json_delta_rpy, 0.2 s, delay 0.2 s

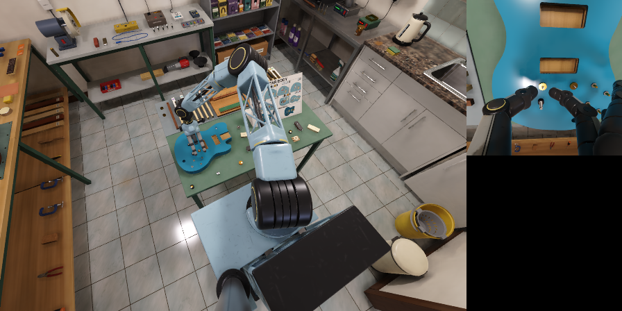R 743 67 88, -7 0 -100, -100 6 7, 20, tips 0 -25 176, 30 124 157, 0 19 178, -30 123 158. Camera -2 172 1117, 43 -23 -87, -48 -88 0

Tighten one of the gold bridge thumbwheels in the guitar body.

{"arm": {"position": {"x": 0.0, "y": -0.2, "z": -0.4}}}
